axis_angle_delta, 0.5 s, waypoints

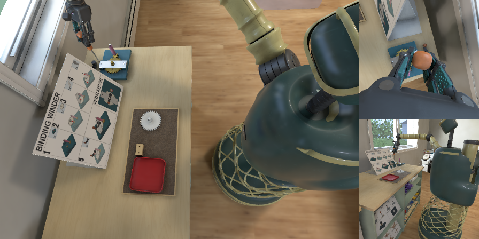R 888 -404 971, 18 28 -94, 83 -56 -1, 31. Base. Camera 395 269 1668, 8 -37 -93, -100 -2 -8

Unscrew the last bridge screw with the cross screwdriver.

position: -0.3 0.6 0.1; rotation: 0.01 0.00 -1.00 51.6; gripper: 0.0
base: 0.0 0.0 0.0
